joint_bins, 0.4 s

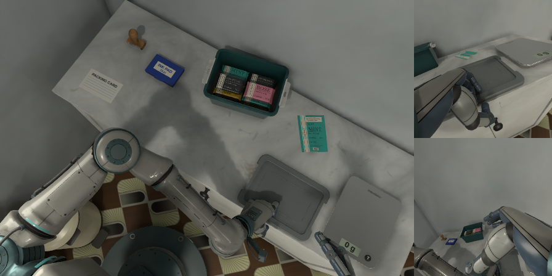R joints 150 107 72 129 99 73 -149, 404 -223 407, 10 83 -54, 99 -3 13, 93, tips 15 -10 122, 21 103 119, 4 105 123, -13 105 119, -28 101 98. L joints 94 2 62 97 19 70 -63, 487 -191 3, 8 -42 -90, -99 -12 -4, 13, tips 18 -25 104, 17 -70 105, 7 -36 87, -8 -31 78, -19 -32 70. Torso joints 765. Camera 341 -68 1010, 22 17 -96, 62 -78 0

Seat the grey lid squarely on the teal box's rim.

128 128 128 128 128 128 128 255 128 128 128 128 128 128 128 128 128 128 128 128 128 128 128 131 125 127 137 124 137 134 36 128 128 128 128 128 128 128 128 128 128 128 128 128 128 128 128
